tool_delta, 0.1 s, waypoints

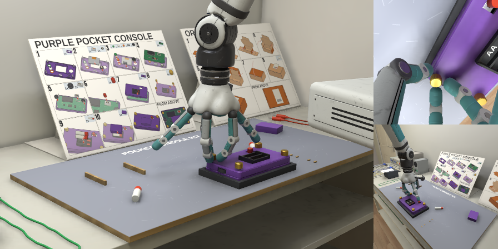R 61 363 1182, 0 100 0, 28 0 -96, 22, tips 0 -19 147, 113 -37 129, 11 15 147, -11 16 147, -112 -36 130. Base. Camera 424, 1 25 97, 100 -2 0

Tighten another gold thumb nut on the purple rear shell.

R500500500500500471501i499501501m499501500r500500500l499500499 B500500500
